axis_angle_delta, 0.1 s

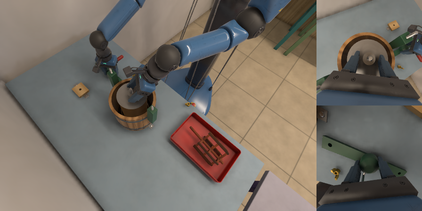R 525 -256 33, 0 0 -100, 58 -81 0, 51. L 583 -1 201, 45 -35 -82, -62 -79 0, 55. Base. Camera 748 263 739, -33 -25 -91, -68 73 5

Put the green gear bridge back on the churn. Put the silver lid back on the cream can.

right position: -0.1 0.0 0.7; gripper: 4.1
left position: -0.3 0.3 0.6; rotation: -0.53 0.72 0.45 0.1
base: 0.0 0.0 0.0
